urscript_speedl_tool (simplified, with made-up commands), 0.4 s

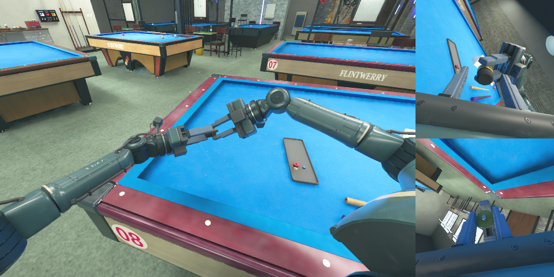R 22 314 470, -84 54 7, 32 60 -73, 29. L -5 313 457, 92 1 40, 23 -82 -52, 58. Base. Head -24 36. Camera 554, 0 59 81, 100 0 0

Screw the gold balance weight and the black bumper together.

right: speedl(in_tool([0.002, -0.002, 0.000, 0.12, 0.00, -0.14]), a=5)
right: rq_move(255)
left: speedl(in_tool([0.000, 0.002, 0.000, -0.01, 0.01, -2.10]), a=5)
left: rq_move(121)
set_base([0.000, 0.000, 0.000])
set_head([0.00, 0.00])
